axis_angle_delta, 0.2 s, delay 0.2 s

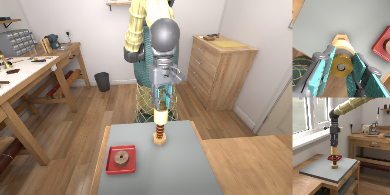R 787 -142 243, 1 0 -100, 20 -98 0, 30. Camera 1195 -246 549, -82 9 -56, 13 99 -2

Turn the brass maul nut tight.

position: 0.0 0.0 -0.1; gripper: 4.8
